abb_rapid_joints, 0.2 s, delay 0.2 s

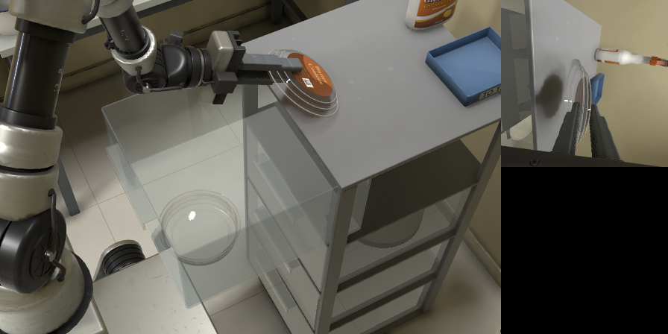R joints -42 39 1 125 59 -62 75, 554 217 300, 92 -16 -34, 34 -6 94, 17. Torso joints 198. Camera 87 -554 1269, 26 52 -81, 89 -46 -1
MoveAbsJ [-41.7,39.0,1.3,125.3,58.7,-61.6,75.2], vmax, fine, tool0;
g_MoveTo 17.0;
Set_torso [198.2];

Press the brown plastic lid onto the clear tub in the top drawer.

MoveAbsJ [-40.5,36.6,0.6,124.0,58.6,-58.8,72.2], vmax, fine, tool0;
g_MoveTo 16.4;
